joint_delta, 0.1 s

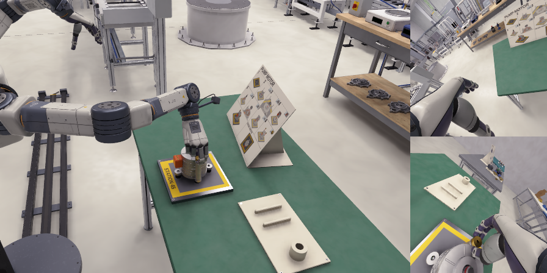R joints 105 61 -114 77 70 -104 127, 530 -562 994, 1 0 -100, -41 -91 0, 18, tips 13 29 124, 24 62 125, 6 63 125, -10 42 56, -22 42 51. L joints 116 34 -79 110 83 -97 74, 496 86 1225, 0 0 -100, -100 0 0, 96, tips 15 12 123, 21 -106 124, 4 -106 125, -13 -107 122, -28 -104 102. Torso joints 693. Camera -127 -1220 1714, 60 58 -56, 71 -70 4

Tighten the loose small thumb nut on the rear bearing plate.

R470455521403557442594485t503515496i499492497m500495498r500500500l501500500 L500500500501501500501500
